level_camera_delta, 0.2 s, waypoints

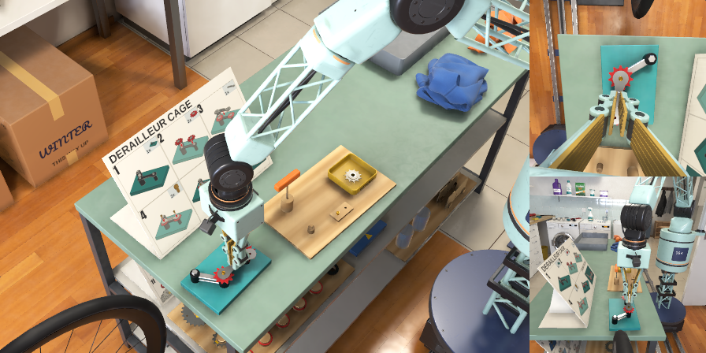R -55 1296 844, 2 100 1, -66 1 75, 5. Camera 1385, 1 77 64, 100 -1 0

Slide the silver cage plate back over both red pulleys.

R497500503500488501495
